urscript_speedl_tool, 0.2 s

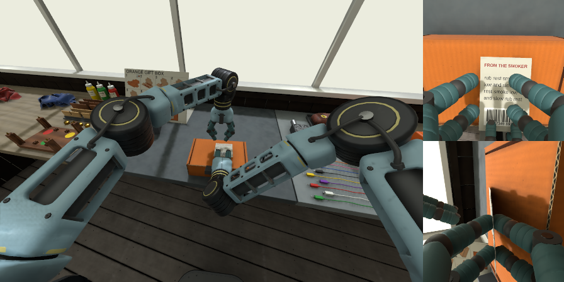R 45 424 367, 12 36 93, -4 93 -35, 0, tips 18 -6 131, 19 5 131, -19 7 130, -19 -4 131. L 37 384 446, 0 100 0, 100 0 -10, 29, tips 18 23 131, 19 -22 131, -19 -23 131, -19 22 131. Base. Head 6 43. Camera 536, 0 68 73, 100 0 0

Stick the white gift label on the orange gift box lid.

speedl(in_tool([0.000, 0.014, 0.015, -0.60, 0.00, 0.01]), a=5) # right
rq_move(255) # right
set_thumb([0.000, 0.000, 0.000]) # right
set_index([0.000, 0.000, 0.000]) # right
set_middle([0.000, 0.000, 0.000]) # right
set_ring([0.000, 0.000, 0.000]) # right
speedl(in_tool([-0.008, 0.045, 0.061, 0.00, 0.00, 0.00]), a=5) # left
rq_move(188) # left
set_thumb([0.000, 0.000, 0.000]) # left
set_index([0.000, 0.000, 0.000]) # left
set_middle([0.000, 0.000, 0.000]) # left
set_ring([0.000, 0.000, 0.000]) # left
set_base([0.000, 0.000, 0.00])
set_head([0.00, 0.00])
